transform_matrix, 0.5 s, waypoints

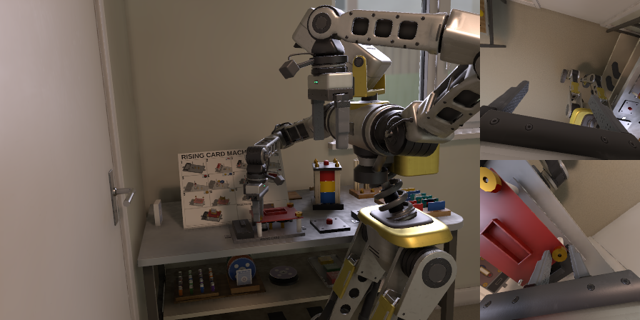R 313 -251 844, 0 0 -100, 46 89 0, 32. L 269 301 1179, 0 0 -100, 0 -100 0, 110. Base. Camera 549 1034 1293, -14 -97 -19, -99 15 -6
right matrix: -0.887 0.461 0.004 0.313 0.461 0.887 -0.003 -0.251 -0.005 -0.001 -1.000 0.844; gripper: 0.032
left matrix: 1.000 0.000 0.000 0.269 0.000 -1.000 0.000 0.301 0.000 0.000 -1.000 1.179; gripper: 0.110
base: 0.000 0.000 0.000

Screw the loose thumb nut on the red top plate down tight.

right matrix: -0.988 -0.156 0.004 0.314 -0.156 0.988 -0.001 -0.250 -0.004 -0.001 -1.000 0.845; gripper: 0.000
left matrix: 1.000 0.000 -0.001 0.269 0.000 -1.000 0.000 0.301 -0.001 0.000 -1.000 1.179
